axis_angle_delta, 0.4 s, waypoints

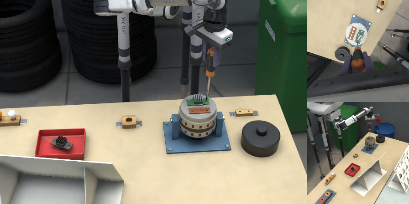R 654 110 318, 0 0 -100, -81 -58 0, 31. Base. Camera 1876 -158 1261, -74 5 -67, 8 100 0

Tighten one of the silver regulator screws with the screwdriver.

position: 0.4 0.2 -0.2; rotation: 0.01 0.00 -1.00 47.0; gripper: 2.2
base: 0.0 0.0 0.0
